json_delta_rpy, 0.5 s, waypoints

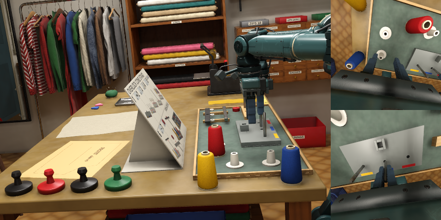R 373 -48 95, 0 -1 -100, 1 -100 1, 9. L 434 231 152, 0 0 -100, 0 -100 0, 46. Base. Camera 539 1387 476, 12 -96 -24, -99 -10 -10

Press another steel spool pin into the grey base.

{"right": {"position": {"x": -0.8, "y": 2.9, "z": -19.7}, "rotation": {"roll": 0.5, "pitch": 0.0, "yaw": 0.0}, "grip": 0.00}, "left": {"position": {"x": 0.1, "y": 0.2, "z": 0.0}}, "base": {"forward": -0.1, "left": 0.1, "turn_left": 0.0}}
